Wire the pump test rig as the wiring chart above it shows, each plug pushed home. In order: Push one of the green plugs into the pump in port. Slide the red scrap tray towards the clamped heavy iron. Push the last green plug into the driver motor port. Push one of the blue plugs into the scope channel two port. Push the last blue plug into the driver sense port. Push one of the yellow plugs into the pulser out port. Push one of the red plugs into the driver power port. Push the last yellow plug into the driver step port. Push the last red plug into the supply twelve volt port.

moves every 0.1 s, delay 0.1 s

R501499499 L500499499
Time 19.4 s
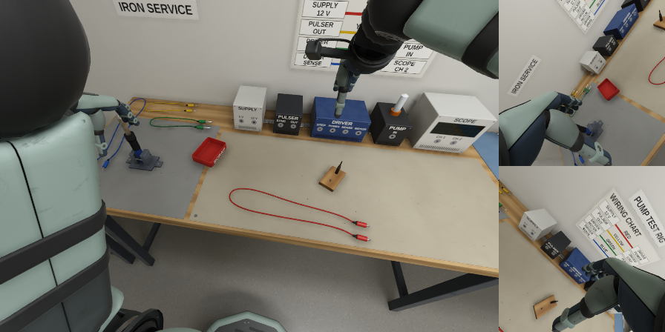C550 R545562348500600500527500596081t513490603i518589604m503590605r489590602e561512257 L433575334500600499472499404081t513510603i518411604m503411605r489410602e469508273 E516549

hold
R500500498 L500501502501498499500
R500500498 L499503506501496499500e497499501
L497506511502493498500e493498500
L496507516503490497500e490497499
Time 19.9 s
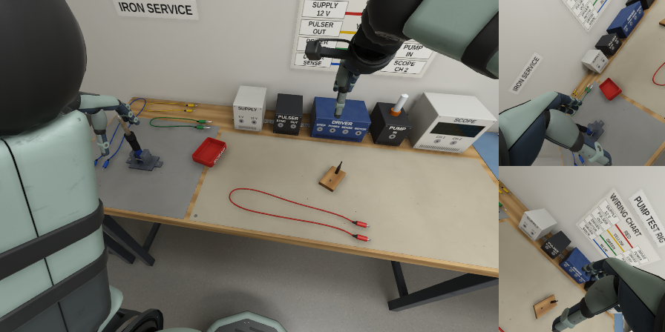C550 R545562348500600500527501596081t513490603i518589604m503590605r489590602e561512257 L432577337502600500478501403081t513510603i518411604m503411605r489410602e468507273 E516549

L496509520504488496500e489498500
L497510524505487496500e487497500
L498510527506485496500e485497499
L500508530508484496500e483496498
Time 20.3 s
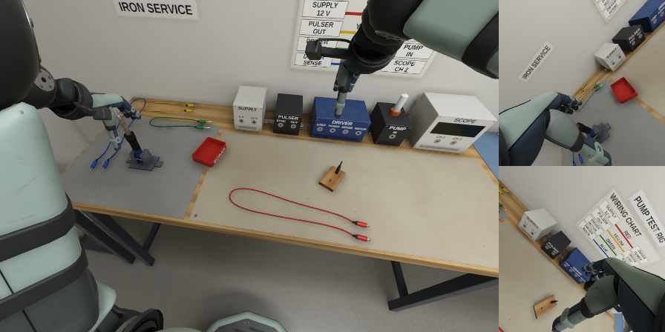C550 R545562348500600500527501596081t513490603i518589604m503590605r489590602e561512257 L431581348507599508497508400081t513510603i518411604m503411605r489410602e462506273 E516549

L504506531509486496500e481497499
L511505531508489496500e479498501
L521506530505494497500e476500504
L533510527500502497500e473503510
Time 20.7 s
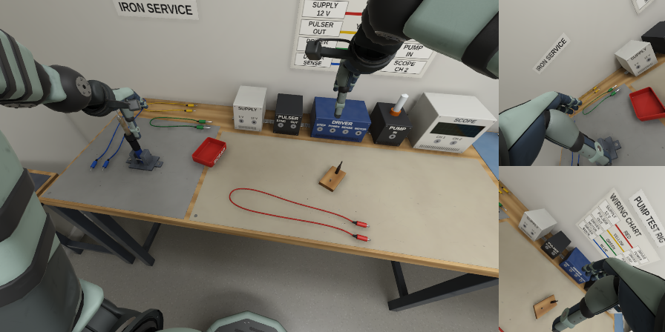C550 R545562348500600500527501596081t513490603i518589604m503590605r489590602e561512257 L435585361511598519513517402081t513510603i518411604m503411605r489410602e453505273 E516549

L545513521494510496500e470507516
L555515515489518495500e467511522
L559511508487525494500e466515525
L557504500487529493500e466519526
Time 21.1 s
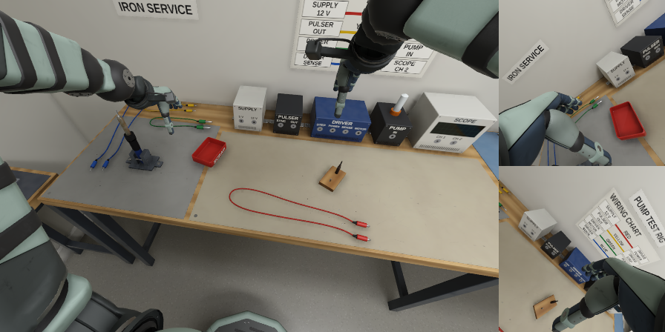C550 R545562348500600500527501596081t513490603i518589604m503590605r489590602e561512257 L457590368520598501491503400081t513510603i518411604m503411605r489410602e440509280 E516549

L550495495489530492500e467521524
L540487493492529491500e469522522
L529482493494525491500e473522518
L520480493496521491500e476521515
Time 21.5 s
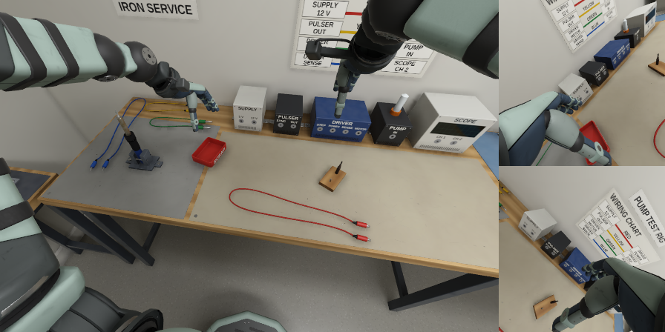C550 R545562347500600500527501596081t513490603i518589604m503590605r489590602e561512257 L474586365528594478452494413081t513510603i518411604m503411605r489410602e427517288 E516549

L512480493499517492500e480518511
L506482494500514493500e485514508
L503487496500510495500e490511507
L502492497500505497500
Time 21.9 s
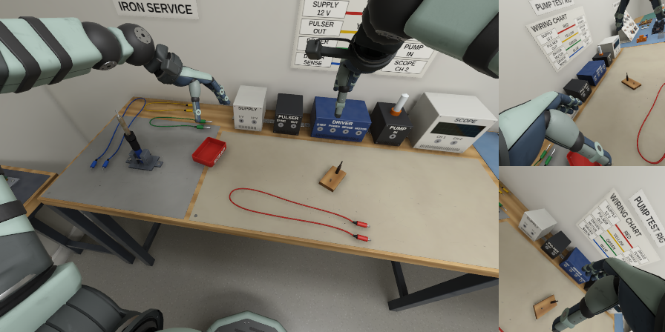C550 R545562347500600500527500596081t513490603i518589604m503590605r489590602e561512257 L478579363532590471434499425081t513510603i518411604m503411605r489410602e420523291 E516549

L501496498500502498500
hold
hold
hold
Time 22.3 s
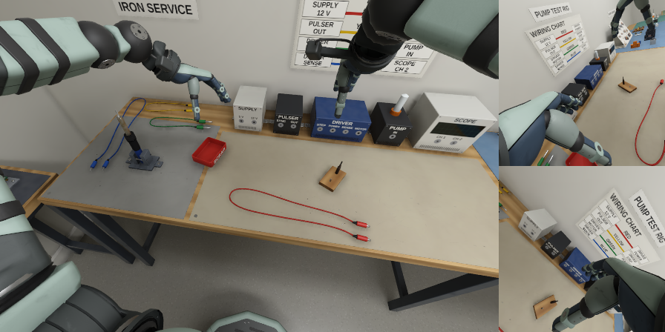C550 R545562347500600499527501596081t513490603i518589604m503590605r489590602e561512257 L478578363533590470433500426081t513510603i518411604m503411605r489410602e419524292 E516549

hold
hold
L502499497
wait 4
Ri498500500m500490501r500495501
Ri497500500m500463490r500472498
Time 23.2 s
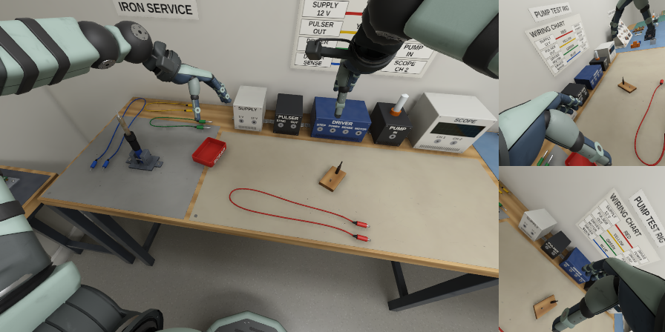C550 R545562347500600499527501596081t513490603i518589604m503589605r489590602e561512257 L478578363533590470433500426081t513510603i518411604m503411605r489410602e419523292 E516549

Ri496500500m501451469r501448478
Ri497500500m502463462r502454460
Rm501484471r501475459
Rr501494475
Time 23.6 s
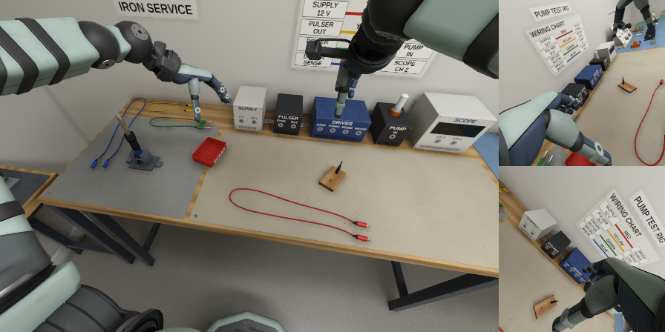C550 R545562347500600499527501596062t513490603i514589604m505539573r491536573e561512257 L478578363533590470433500426081t513510603i518411604m503411605r489410602e419523292 E516549

Rm500498494
Rm500500496r500500496
hold
Li499500500m500510501r500506501
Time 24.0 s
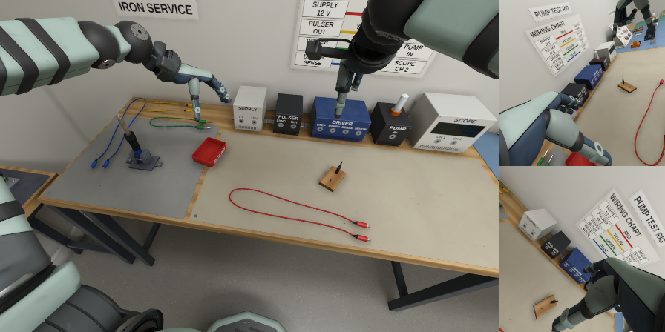C550 R545562347500600499527501596061t513489603i513589604m505537563r492534556e561512257 L478578363533590470433500426081t513510603i518411604m503411605r489410602e419523292 E516549

Li497500500m500537490r500528499
Li496500500m501549469r501552479
Li496500500m502536462r502547457
Lm501516471r500526460
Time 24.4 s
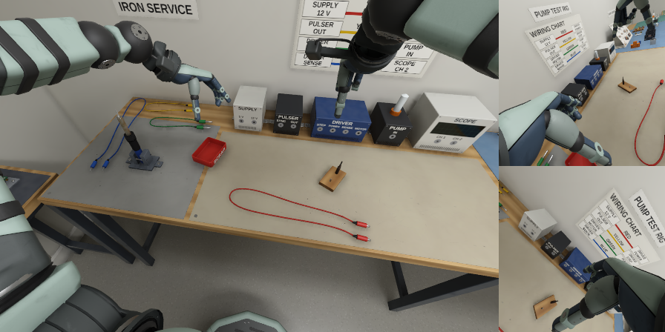C550 R545562347500600499527501596061t513489603i513589604m505537562r491534556e561512257 L478578363533590470433500426065t513510603i514411604m504455586r491453592e419523292 E516549

Lm501504488r501505475
Lm500502494
Lm500501496r501499496
R504502498501499501500t500503501i500497501 L496499502500499500500t500497501i500503501m500500497
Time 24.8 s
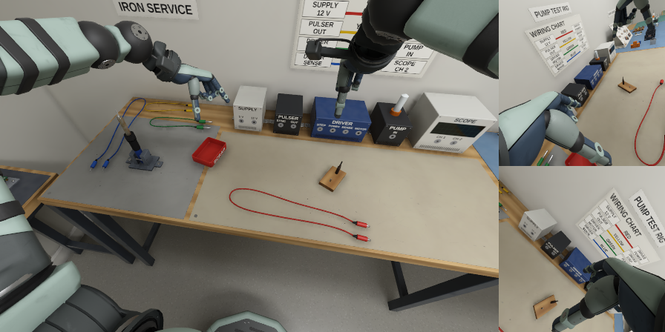C550 R545562347500600499527501596061t513489603i513589604m505537562r491534556e561512257 L478578363533590470433500426060t513511603i513412604m505463565r492466557e419523292 E516549

R510507495501496504500t500506501i500494501 L488500508500498500500t500494501i500507500r500500499
R517511492501493507500t500508500i499491499 L478503516500496500500t500492500i500509496
R524513490502491510500t500510495i500490494 L469505524500493501500t500490495i500510491
R528513489502489511500t500511490i500491490 L463506528500489501500t500489490i500509488
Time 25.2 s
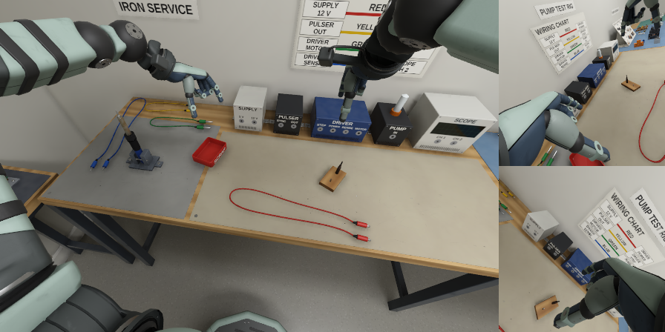C550 R550566346493600501520501598049t513497604i513580604m505537562r491534556e574513254 L471579368534590472436500423048t513503604i513422603m505463562r492466556e418526294 E516549

R531511487502488512500t500511487i500491488 L459508530500487500500t500489487i500509490
R533510486501488513500t500510491i500491492 L458509530501485500500t500490491i501509495
R535510486501488513500t500510495i500491496 L458511530501484500500t500490495i501509498
R539511485500488513500t501510498i501490499 L459512530501483500500t501490498i501510500
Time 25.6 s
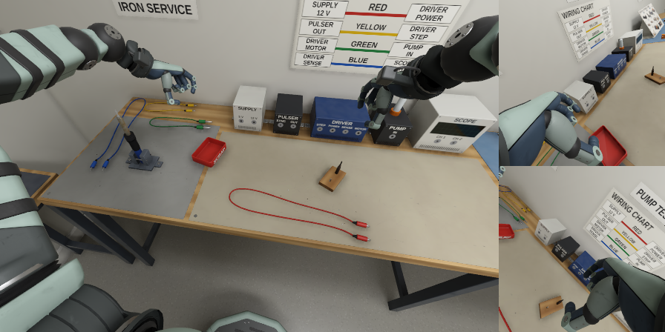C550 R562570341475597500503500600029t513511592i513567592m505537562r491534556e595521246 L454583382539590479452500412028t513489592i513434592m505463562r492466556e415533298 E516549

R543511483499488513500t501505499i501495500 L460515530500483500500t501490499i500505500
R544512483499489511500i501495500 L462516528500484500500i501505500
R543512483499491508500t500503500i500496500 L464517526500485500500t500498499i501506498m500500499r500500499
R536510485499494505500t499500500 L469515522501489500500t499506500i500501500m500501500r500500499
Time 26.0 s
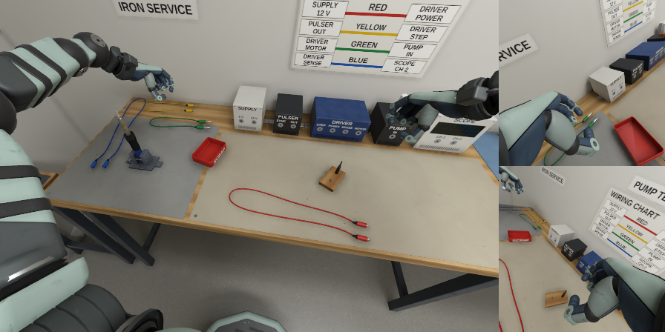C550 R579575334460591495487500599018t514518590i514559591m505537562r491534556e608531240 L437590395543590488474500403013t514478590i514443592m505463562r492466556e414542304 E516549

R527508488500497503500t500502500i500498500 L477513517501494501500t500504500i500500501m500500501r499500500
R518506492t501503500 L485509510t501498501i500499501m500500501r500500501
R509502495t501506499i501494498m500500499r500500499 L494504503500499500500t501492498i501508497m500500499r500500499
Rt501500500i500499500m501500500r501500500 L499500499t501481493i503518490m500500497r500500498
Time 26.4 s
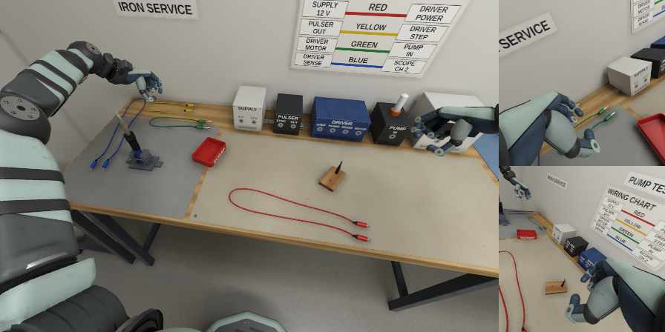C550 R590578330456590493483499598013t514521591i514557591m505537562r491534556e611534237 L429595402543590492482500402014t514480591i515444592m505464563r491466556e415549308 E516549

Rt500500499i500499500r501500500 Lt500499500i500498500m500499500r501500500
Rt500500501i500502501m500500501r500500501 Lm500500501r500500501
Rt500501500r499500500 Li497489505
R500500499i500501500
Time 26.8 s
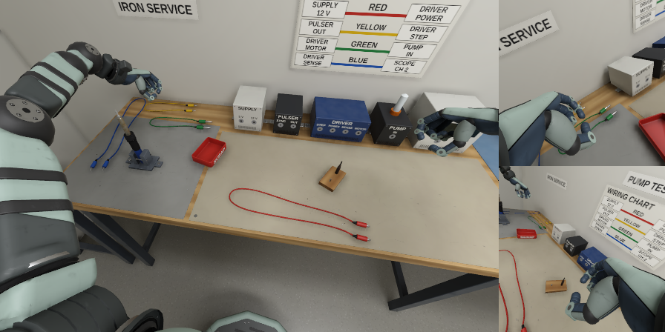C550 R590578330457590493483500598011t514522590i515555591m505537562r492534556e611533237 L429595402543590492482500402008t514475590i516446591m505463562r492466555e415549309 E516549

hold
R500499498 L500499498
Li499500500
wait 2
E494498
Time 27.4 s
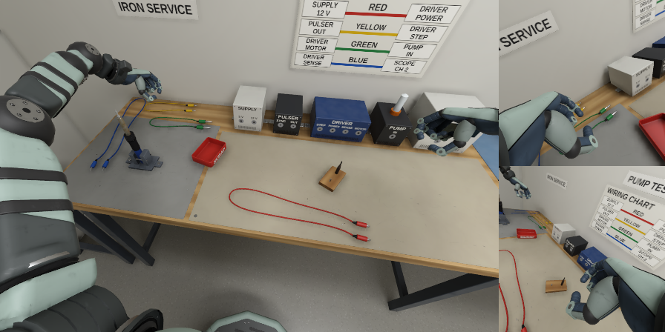C550 R590578330457590493483500598011t514523590i515556591m505537563r491534555e611533237 L429595402543590492482500402011t514478590i514444592m505464562r491466555e415550308 E516549

E474493
E450487
E436484
E444486
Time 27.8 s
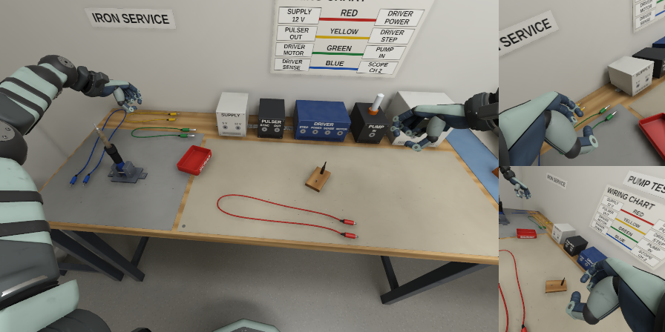C548 R573579342458590486468500595011t514523590i515556591m505537563r491534555e608534254 L403596388544590499498500400011t514478590i514444592m505464562r491466555e404550294 E507547

hold
hold
hold
hold
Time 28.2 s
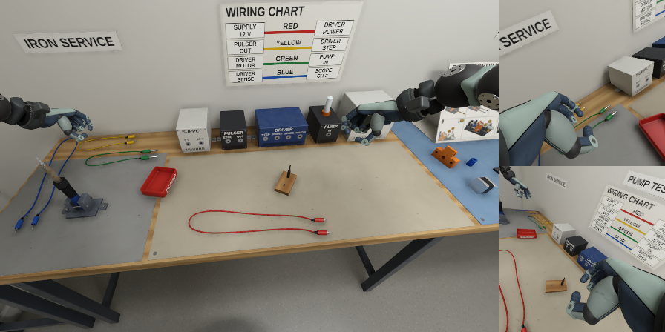C546 R559579350460590481456500590011t514523590i515556591m505537563r491534555e605535266 L384596375544590504510500401011t514478590i514444592m505464562r491466555e397551281 E500545

hold
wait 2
B503498501
B510494504
B521488509
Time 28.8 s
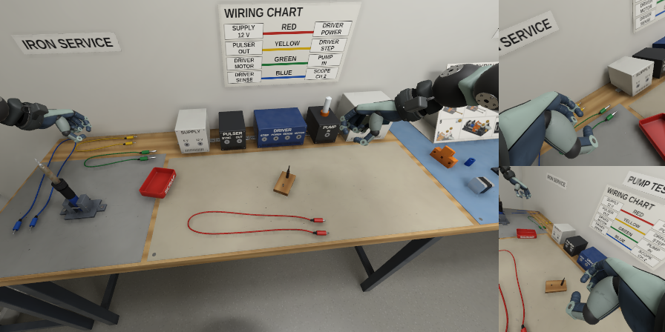C546 R559579350460590481456499590011t514523590i515556591m505537563r491534555e605535268 L384596375544590505510500401011t514478590i514444592m505464562r491466555e398551283 E500545

B532482514
B541476517
B547473520
B550472521
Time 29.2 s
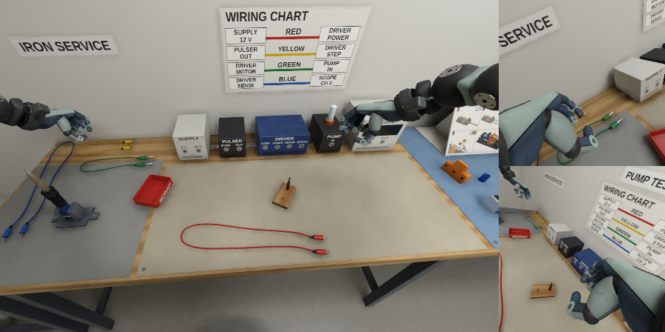C546 R559580351460590481456500590011t514523590i515556591m505537563r491534555e604535267 L384597375544590504510500401011t514478590i514444592m505464562r491466555e397551282 E500545

B550472521
B547473520
B540477517
B531482513
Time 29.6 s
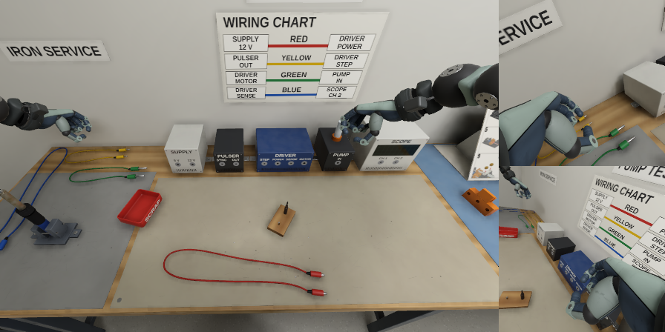C546 R558580350460590481456500590011t514523590i515556591m505537563r491534555e604535265 L384596374543590504510500401011t514478590i514444592m505464562r491466555e396551280 E500545

B522488509
B510494505
hold
hold
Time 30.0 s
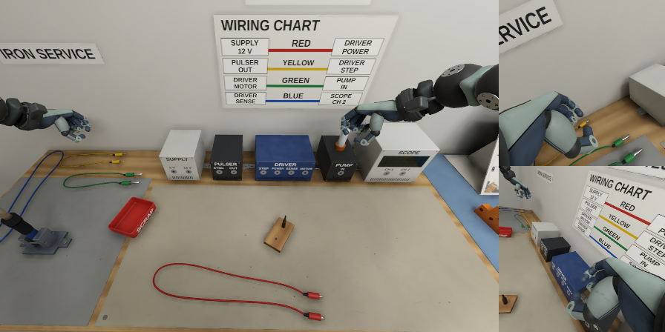C546 R558579349460590481456500590011t514523590i515556591m505537563r491534555e605535265 L384596374543590504510500401011t514478590i514444592m505464562r491466555e396550280 E500545

hold
hold
hold
hold
